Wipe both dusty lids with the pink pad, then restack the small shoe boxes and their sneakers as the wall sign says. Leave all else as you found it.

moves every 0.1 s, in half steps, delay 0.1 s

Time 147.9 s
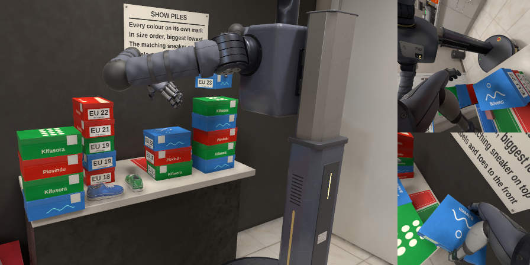C514 R521524643505600497412506547096t515486622i521609621m504608624r488608620l472600605e619493638 L466550575528584547423490563096t515525616i522381617m504381617r487380614l472384593e439518495

R537536576502474502500
R535558558502472500500
R522580536500468500500
R506594519500466500500e504540499
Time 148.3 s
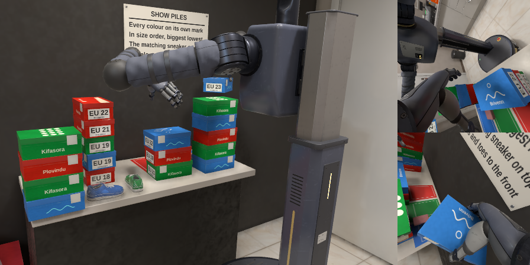C514 R528534659505600498404505527096t514486622i521609622m504608624r488608620l472600605e626501638 L466550576528584547423490564096t515525616i522381617m504381617r487380614l472384593e439518495

R493600506502466500500
R485598497502464500500
R482598494500464500500
R479596490500464502500
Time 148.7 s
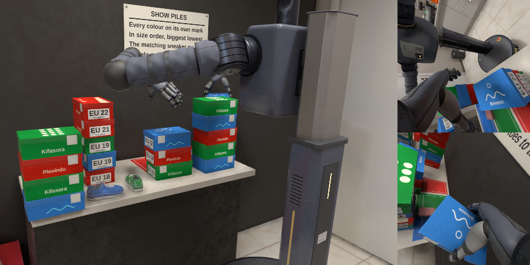C514 R526557660506600500400506500096t515486622i521609622m504608624r488608620l472600605e622511638 L466550576528584546423490564096t515525616i522381617m504381617r487380614l472384593e439518495

R477598489502464502500t499514503i500493503r500496501
R475596487502464500500e452544494
R474596485500464500500e445542491
R472596485500464500500e438544487
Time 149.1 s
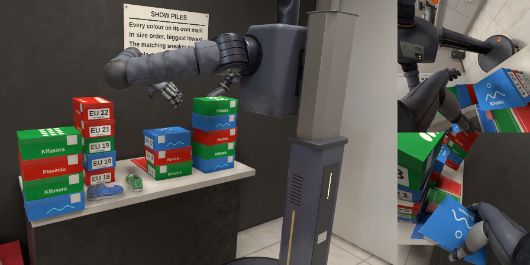C514 R521579658505600501404505473096t515486622i521610622m504608624r488608620l472600605e611522636 L466550576528584547423490564096t515525616i522381617m504381617r487380614l472384593e439518495

R474598485502464500500
R475592487502468502500
R481574490500476502500
R488550492500486500500t497513502l500499500
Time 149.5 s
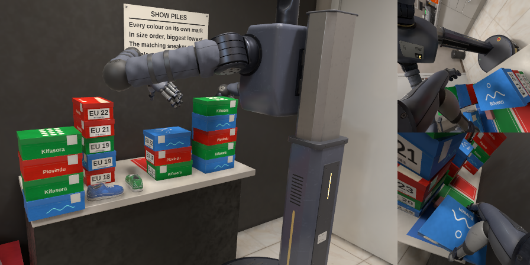C514 R515602655504600502415505448096t515486622i521611622m504608624r488608620l472600605e597532631 L466550576528584546423490564096t515525616i522381617m504381617r487380614l472384593e439518495

R495524495502494500500
hold
hold
R500498500500500500500
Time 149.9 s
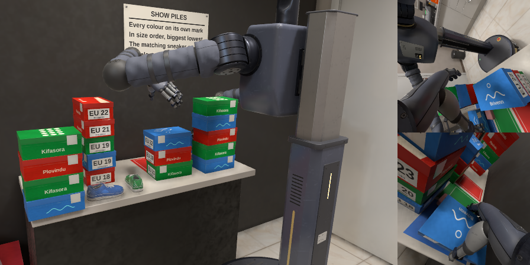C514 R514605654504600503416505446096t516487622i521611621m504609624r488609620l473598606e595534630 L466550576528584546423490564096t515525616i522381617m504381617r487380614l472384593e439518495

hold
Rt496511502m500491502r501495502l499502499
hold
hold
R502522502500498500500t497512502r501493502
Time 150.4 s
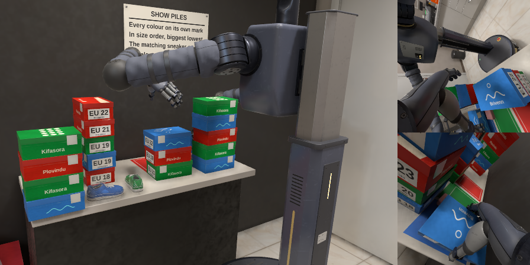C514 R514605654504600503416505446096t515486622i521611622m504609625r488609621l473598606e595534630 L466550576528584546423490564096t515525616i522381617m504381617r487380614l472384593e439518495

R502544502t498509502i500494502m500493501r501495502
R500542498500498500500t499503501i500498501m500498500r500498500l500501500
R498526500t500499500i500501500m500501500r500501499
R500514500t500499500i500502499m500503499r500503498l500502499
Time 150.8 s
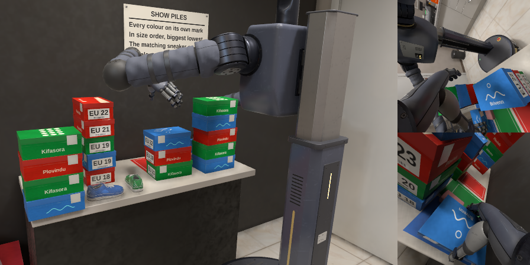C514 R514613654504600503417505444096t515484622i521611621m504609625r488608621l473598605e590538627 L466550576528584546423491564096t515525616i522381617m504381617r487380614l472384593e439518495

R500504500t500499500i500503498m500504498r500504498
Rt500499500i500504497m500505497r500505497l500502499
R500504500t500491495i500512491m500510493r500508495l499516489
Rt501488491i500509493m500508494r500508495l499517488 L500500500
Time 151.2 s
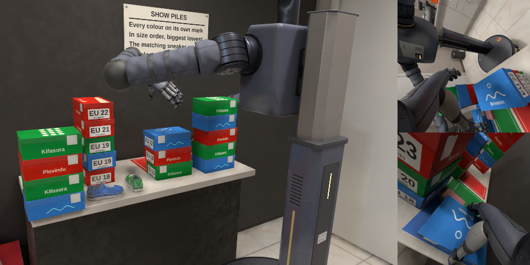C514 R514615654504600503417505444096t515479620i521617617m504616621r488615617l473604602e590538626 L466550576528584547423490564096t515525616i522381617m504381617r487380614l472384593e439518495

Rt502491493i500504497m500504496l500514489
Rt499499498i500497502r500502498l500505495
Rt499502501i500496503l500501499
hold
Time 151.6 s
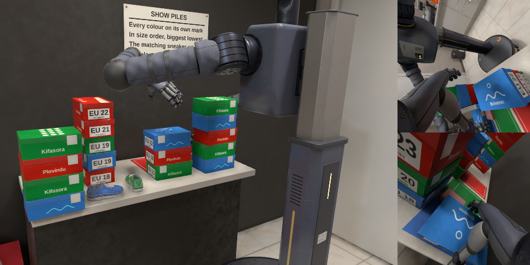C514 R514615654504600503417505444096t515472614i521621615m504620617r488620613l472617592e590538626 L466550575528584547423490564096t515525616i522381617m504381617r487380614l472384593e439518495

R500496500t500502501l500499501 L500504500
R502474500 L503524503502506500500
R506448499500502500500e536474523 L504548509502516500500
R520422498499510504500e570464532 L507574515502524500500e507524533
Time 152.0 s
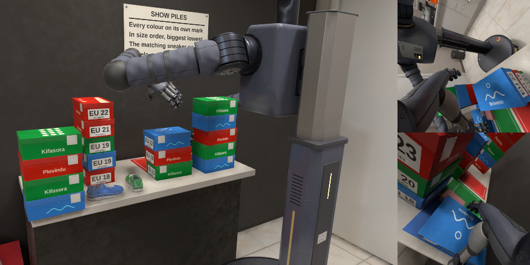C514 R514611654504600503417506444096t515474615i521619616m504620617r488620613l472616593e594535629 L466554576530583546426490566096t515525616i522381617m504381617r487380614l472384593e440520497

R538408496497518507500e601462532 L510590518502526498500
R556406492498526511500e620460525 L510578516502522498500
R565408488498532511500 L506556511502518500500
R566410484500534510500 L505528503
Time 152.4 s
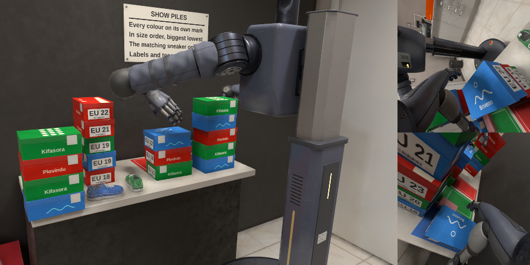C514 R526588653498600503408499462096t515475615i521619616m504620617r488620613l472616593e619526634 L468572580540582540440490579096t515525616i522381617m504381617r487380614l472384593e443526505

R561410479504536507500 L502508500
R556408474505536505500
R551404471505534503500
R545402472504534499500
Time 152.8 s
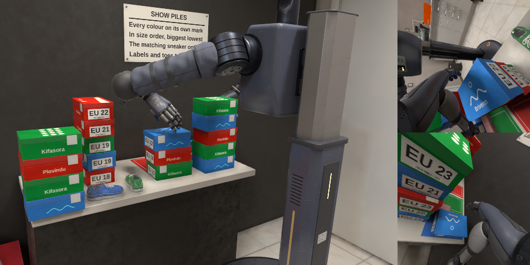C514 R537571649495600508401496485096t515475615i521619616m504620617r488620613l472616593e642515632 L469573580540582540440490580096t515525616i522381617m504381617r487380614l472384593e443527505

R540402475503534495500
R535400480503536493500
R532396487498536492500e514456497
R527394494494534493500e502454502
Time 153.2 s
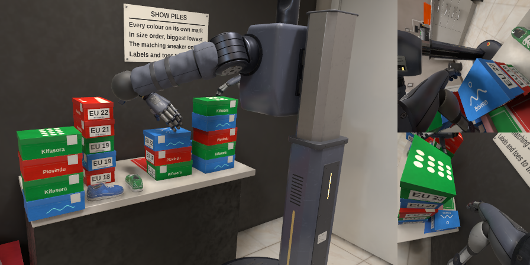C514 R546548644500599511401499512096t515475615i521619616m504620617r488620613l472616593e649506630 L469573580540582540440490580096t515525616i522381617m504381617r487380614l472384593e443527505

R523398501492534493500
R516418507490528494500
R508440509491518496500
R503468505495508497500
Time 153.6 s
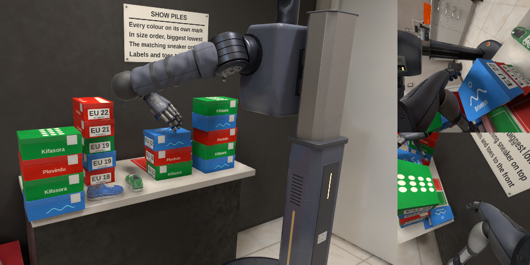C514 R551528644506600505406504534096t515475615i521619616m504620617r488620613l472616593e648499631 L469573580540582540440490580096t515525616i522381617m504381617r487380614l472384593e443527505

hold
R500500500500500500500
hold
L500504500
L500522500
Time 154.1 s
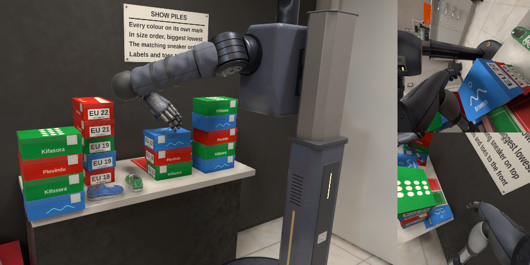C514 R551525645507600504407505536096t515475615i521619616m504620617r488620613l472616593e647499631 L469573580540582540440490580096t515525616i522381617m504381617r487380614l472384593e443527505

L500542500t500498501i500506503m500504503r500505503l500504504
L500544500t500494503i500506504m500505504r500506504l500505504
L498538500i500505504m500505504l500505504
L500528500i500504503m500506503r500505503l500505503
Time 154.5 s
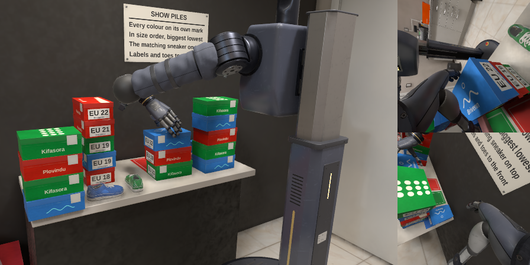C514 R551525645507600504407505536096t515475615i521619616m504620617r488620613l472616593e647499631 L468582580540582540440490580096t515521618i521385620m504385621r487386617l472389597e444531506

L500518500i500501500m500506503r500505503l500505504
Lt501503498m500506503r500505503l500505504
Lm500505502r500505502l500505503
L500504500m500505501r500506501l500505503
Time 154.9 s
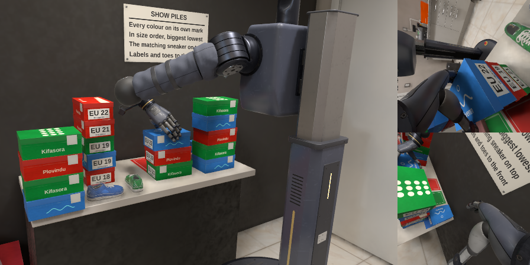C514 R551526645507600504407505536096t515475615i521619616m504620617r488620613l472616593e647499631 L468584580540582540440490580096t514524616i521386619m504392625r488392621l472395602e445531506

Lt501498501i500501501m500501500r500503501l500501501
Lt501491504i500505502m500501500
Lt501485506i500508503m500503501
L500500500t501482506i500510503m500505501r500504501
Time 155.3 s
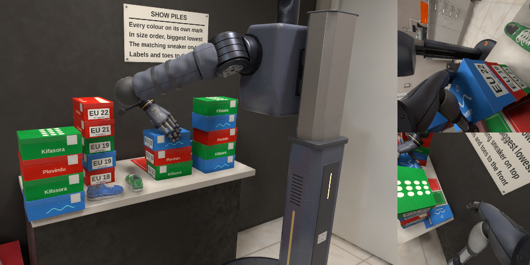C514 R551525645507600504407505536096t515475615i521619616m504620617r488620613l472616593e647499631 L469584580540582540440490580096t514521618i521387620m504392624r488393621l472397603e445531506

R500500500 L500492500t502486504m500507501r500503501
L503482497t502489503m500508501r500505501
L507458494500498498500t500490502m500509501
L510434490500496498500t496491502i500507503e486472483
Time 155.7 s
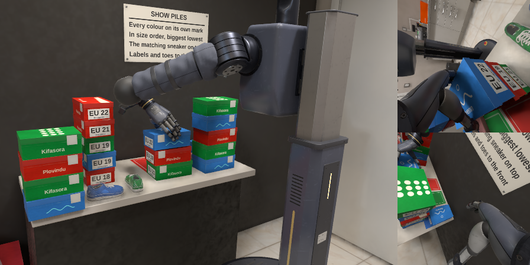C514 R551526645507600504407505536096t515475615i521619616m504620617r488620613l472616593e647499631 L469582579540582540440490580096t517516621i521389620m504392624r488393621l472397603e444530505

L517414482500496500500t494491502
L524402477500494500500m501509501r500507502
L526398476500492500500
L528400478500494500500t495491502
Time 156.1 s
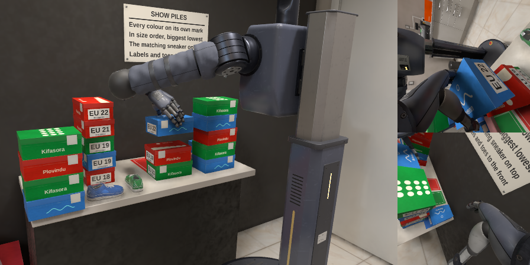C514 R551525645507600504407505536096t515475615i521619616m504620617r488620613l472616593e647499631 L473562575538582542437489577096t515517620i521389621m504392624r488393621l472397603e441523499

L531402481500494498500e490462490
L534402487e491462496
L538404496e495468513
L544412507t495491501r501506502e499474533
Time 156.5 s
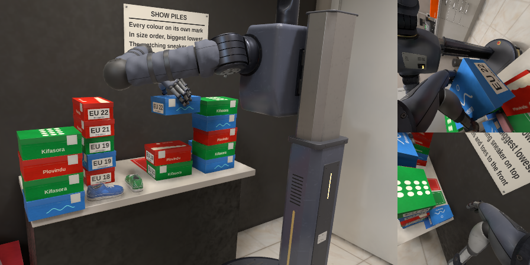C514 R551525645507600504407505536096t515475615i521619616m504620617r488620613l472616593e647499631 L481538572536582544434490574096t515518620i521390621m504392624r488393621l472397603e439515498

L553432529500504500500e505480560
L561456548500508500500e511484579
L569476563500510500500e519490590
L574490570500508500500e528496594
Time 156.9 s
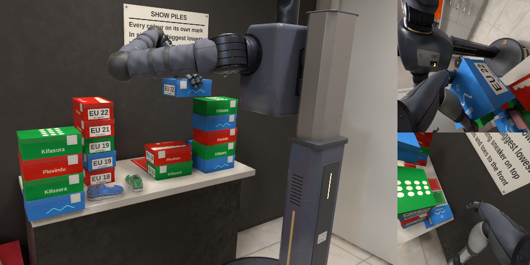C514 R551526645507600504407505536096t515475615i521619616m504620617r488620613l472616593e647499631 L492527580538583542437490577096t514517620i521390621m505392624r488393622l472397603e441511514

L577498571e534496591
L578502569e536496582
L578506567t496493501i501507502e542498579
L573512564e541500567
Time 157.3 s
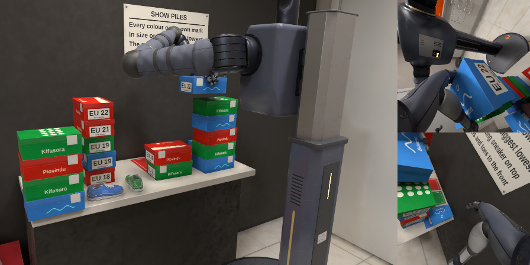C514 R551525645507600504407505536096t515475615i521619616m504620617r488620613l472616593e647499631 L512528597539583540439490579096t513517620i521390621m505393624r488393622l472397603e450511534

L555518547
L535520529t497493502i500504502m500509502
L515512511
L500504502
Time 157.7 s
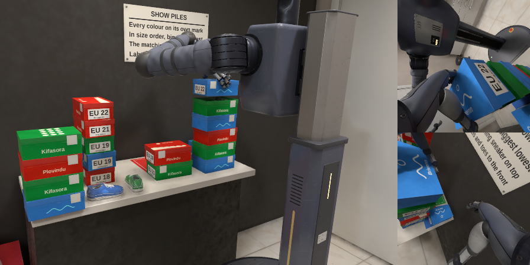C514 R551526645507600504407505536096t515475615i521619616m504620617r488620613l472616593e647499631 L521531605539583541439490579096t513518620i522391621m505393625r488393622l472397603e455512542

hold
hold
L500506498
L499514496500498500500t500494502i499504502m500506501r499504501
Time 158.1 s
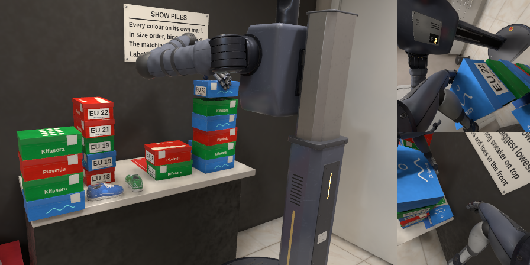C514 R551525645507600504407505536096t515475615i521619616m504620617r488620613l472616593e647499631 L520532605539583541439490578096t513518620i522390621m505393625r488393622l472397603e455512541

L499514496t500498500i500501500m500502500r500501500
L500508498t500501500i500500499m500499500r500499500
L500504498t498502499i500499499m500498499r500498499l500498499
Lt498503498i500497498m500497498r500497498l500497498
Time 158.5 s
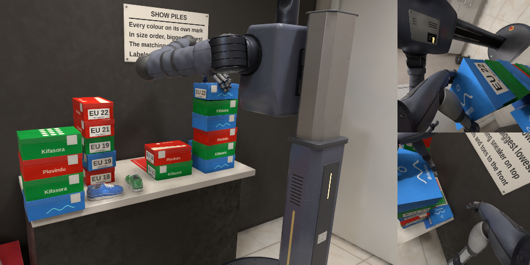C514 R551525645507600504407505536096t515475615i521619616m504620617r488620613l472616593e647499631 L520535605538583541438490578096t515520619i522389620m505391625r488392621l472397603e455514541

L500500500t499503497i500495497m500496497r500496498l500496497
Lt501505496i500491495m500490493r500493495l500488491
Lt502503498i500494497r500492495
Lt502502499i499498499r499493495
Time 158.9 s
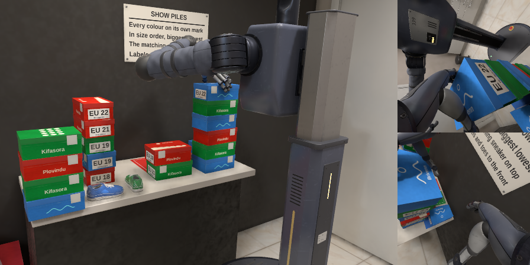C514 R551525645507600504407505536096t515475615i521619616m504620617r488620613l472616593e647499631 L520535605538583541438490578096t514525616i522382616m505384620r488386618l473390598e455514541

Lm499498499
L500488498t501500500
L497464497
L487450486t498499499
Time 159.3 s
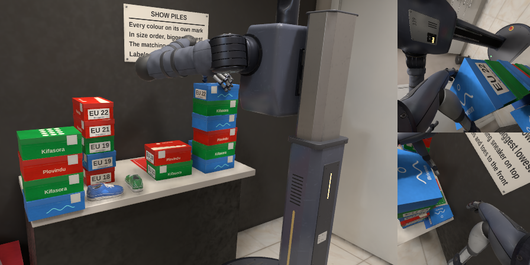C514 R551526645507600504407505536096t515475615i521619616m504620617r488620613l472616593e647499631 L520533604538583541438490578096t516526616i521381616m504380617r487381614l472384593e455512541

L471452471t499500500e478474476
L450468456498500502500e469478460
L432488439497500505500e460492437
L422510433497500505500
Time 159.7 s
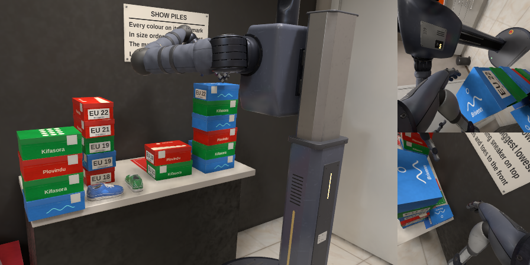C514 R551526645507600504407505536096t515475615i521619616m504620617r488620613l472616593e647499631 L510524595537584541438489578096t515526616i521381616m504380617r487381614l472384593e448508532

L419530438497502505500
L424552451497504503500
L434572469497506503500
L444586487498506502500e492526463
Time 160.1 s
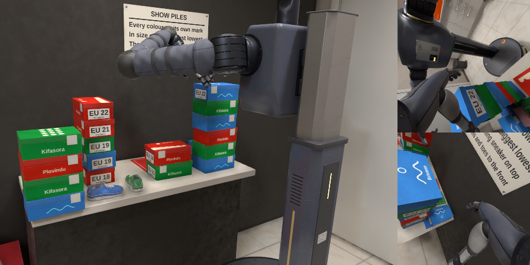C514 R551525645507600504407505536096t515475615i521619616m504620617r488620613l472616593e647499631 L495533584536585539440489579096t515526616i521381616m504380617r487381614l472384593e443514517

L453594500498506502500
L458600505497506505500
L462602504497504505500
L463600500497504505500
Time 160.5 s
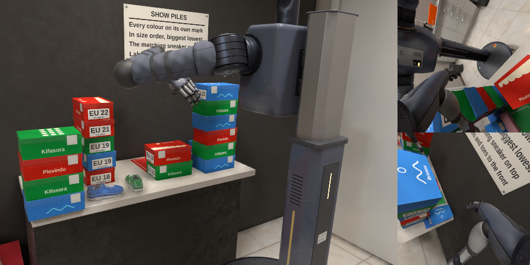C514 R551525645507600504407505536096t515475615i521619616m504620617r488620613l472616593e647499631 L484554584536586536444489582096t515526616i521381616m504380617r487381614l472384593e443521514

L462600496495502507500e507526496
L459598492493500508500e507524496
L459596488493500508500e508526498
L465584489495500505500e508522498
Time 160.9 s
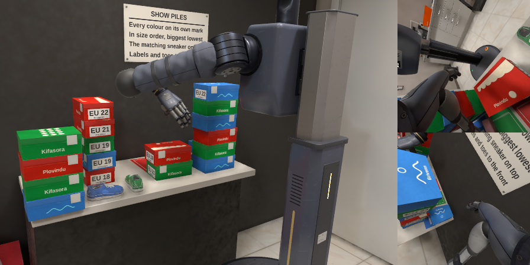C514 R551525645507600504407505536096t515475615i521619616m504620617r488620613l472616593e647499631 L475577583533589531446490583096t515526616i521381616m504380617r487381614l472384593e445528513

L474564491497500505500
L482540492497500505500
L493516495
hold
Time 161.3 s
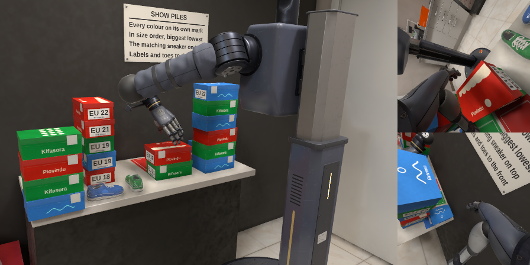C514 R551525645507600504407505536096t515475615i521619616m504620617r488620613l472616593e647499631 L470589580530591529446491584096t515526616i521381616m504380617r487381614l472384593e446530513

hold
hold
L498520502
L498542502500498500500t500497501i500503502m500505503r500504503l500504504
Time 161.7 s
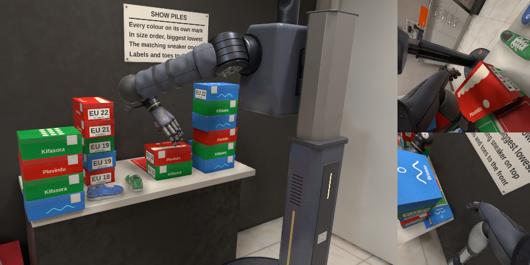C514 R551525645507600504407505536096t515475615i521619616m504620617r488620613l472616593e647499631 L470591581530591529446491584096t515526616i521381616m504380617r487381614l472384593e447531513

L500546502t500494503i500503503r500505503l500505504
L500538500i500503503m500505504r500505503l500505504
L500528500i500504503m500505503r500505503l500505503
L500516500i500507504m500505503r500504503l500505504
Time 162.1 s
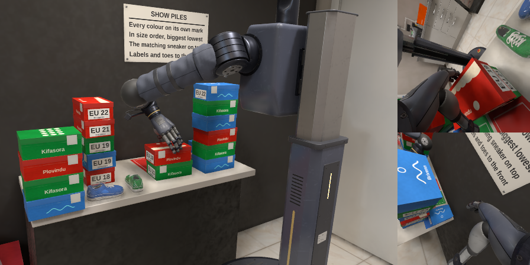C514 R551525645507600504407505536096t515475615i521619616m504620617r488620613l472616593e647499631 L470600581530591529445491583096t515520619i521384619m504386622r487386618l472390598e449535515

L500508500t500499501i500502501m500506503r500504503l500505504
Lt501503498m500505502r500505503l500505503
Lm500505502r500506502l500505503
Lt501501499i501502501m500499500l500501501
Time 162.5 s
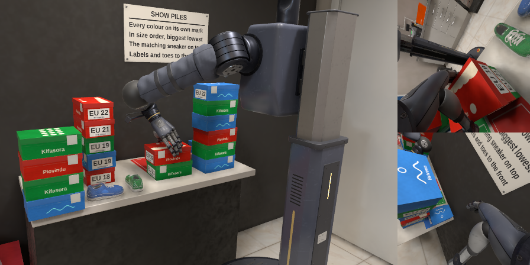C514 R551525645507600504407505536096t515475615i521619616m504620617r488620613l472616593e647499631 L470600581529591529445491583096t514522618i520386619m504392624r487391621l472396602e449535515

Lt500492503i501505502m500501500r500502500
Lt500485505i500509503m500502500r500502501
L500498500t500481506i500510504m500505501r500504501
L500490500500498500500t500485504i500509503m500506501r500503501
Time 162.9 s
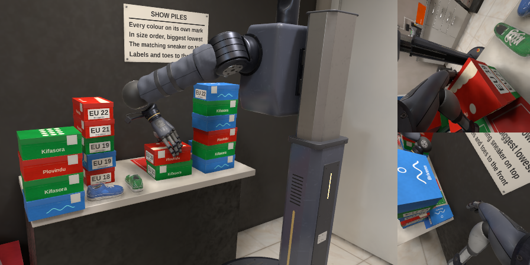C514 R551525645507600504407505536096t515475615i521619616m504620617r488620613l472616593e647499631 L470600581529591529445491583096t515517620i521388620m504392624r487393621l472397603e449535515

L500478498500496500500t500488503i500510503m500507501r500504501
L495452495500488500500t498490503
L492432491500478500500t496490502r501505501e476470466
L490422490500470498500e475466458
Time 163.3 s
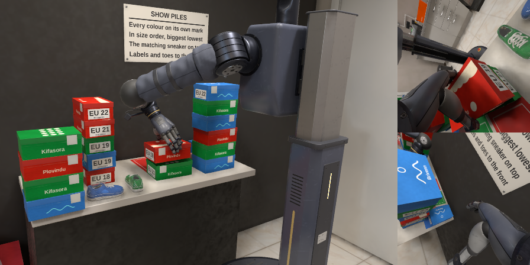C514 R551526645507600504407505536096t515475615i521619616m504620617r488620613l472616593e647499631 L469593580527591531440491579096t516516621i521390621m504392624r487393621l472397603e446531510

L487420488500464498500t496489502i500507503e477466452
L483420487502462500500
L483424485502462500500
L480424484500464498500
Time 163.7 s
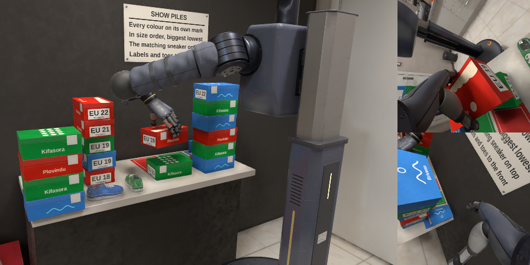C514 R551525645507600504407505536096t515475615i521619616m504620617r488620613l472616593e647499631 L465576578517591538420490560096t516515621i521389620m504392624r488393621l472397603e441524499

L478422482500464498500t496491501m501508501
L473422479500462500500
L469420478500462500500
L460416474500464500500
